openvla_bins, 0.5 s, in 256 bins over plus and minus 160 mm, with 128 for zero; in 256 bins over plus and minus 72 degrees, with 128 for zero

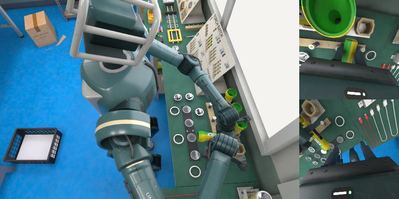R 232 242 740, 6 51 86, -32 82 -47, 66. L 367 181 930, 25 55 80, -4 83 -56, 31. Base. Camera 1007, -7 -51 -86

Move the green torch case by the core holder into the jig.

115 56 144 133 171 200 153 76 80 134 70 80 102 54 128 128 128
